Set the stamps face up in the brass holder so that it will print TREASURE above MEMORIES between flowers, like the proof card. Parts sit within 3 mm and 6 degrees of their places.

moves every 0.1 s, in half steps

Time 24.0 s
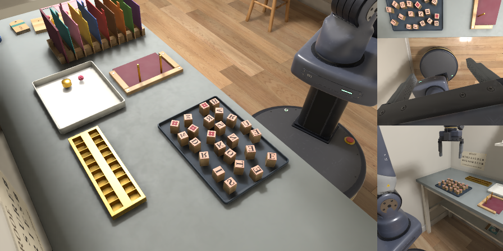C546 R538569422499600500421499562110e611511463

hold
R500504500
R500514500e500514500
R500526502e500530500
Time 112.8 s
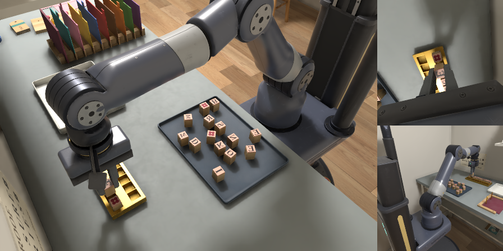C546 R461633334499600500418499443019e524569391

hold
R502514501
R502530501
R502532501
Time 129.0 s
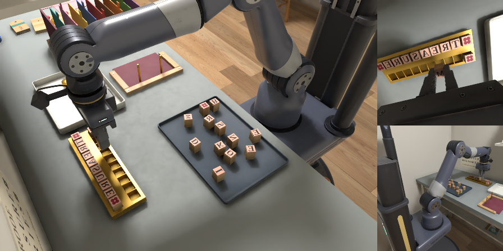C546 R453633363499600499443500582019e525562406

R501528503500498500500
R501532503
R501526503
R501520503
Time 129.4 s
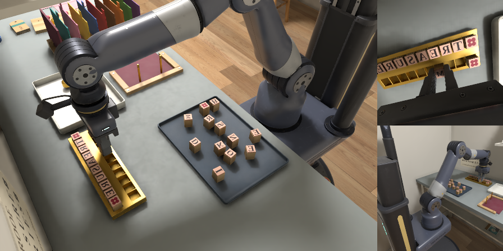C546 R453640363500600499442500582019e524562405

R499516502
R500510500
hold
hold
R501502503500500500510
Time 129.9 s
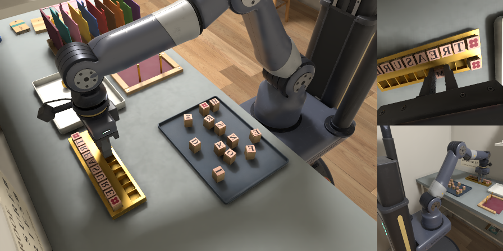C546 R453641363500600499442500582019e524563405

R501502503500500500507
hold
hold
R502488501
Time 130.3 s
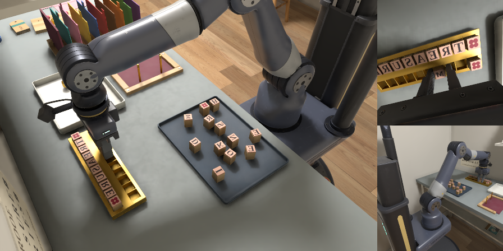C546 R453641363500600500442500582026e524563405

R502470501
R504464502500498500500
R507472504500496500500
R520486510500488500500
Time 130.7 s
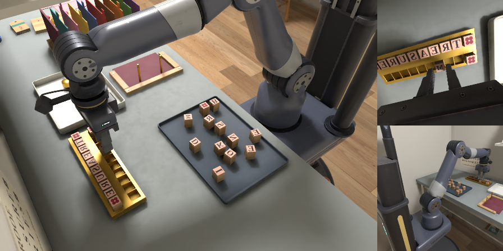C546 R454635364500600500440500580026e525562406

R539494520500476500500
R560496531500462500500
R577498542500450500500
R590500549500444500500
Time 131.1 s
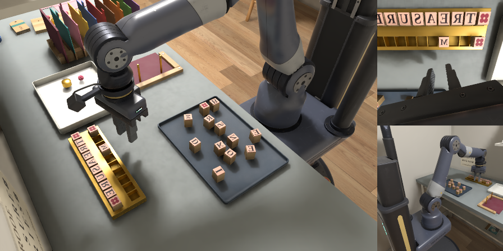C546 R465635370500600500422500562026e536555411

R596500550500440500500
R594500549500440500500
R594500549500440500500
R587498545500444500500
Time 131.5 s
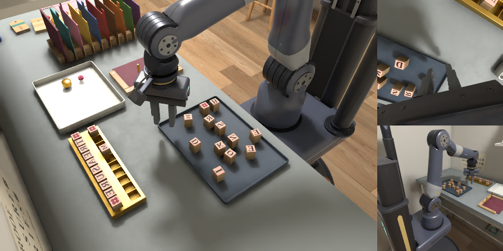C546 R488636381499600499401499516026e554547422

R575498539500450500500
R558500532501460498500
R540500523501474498500
R523498512501486498500
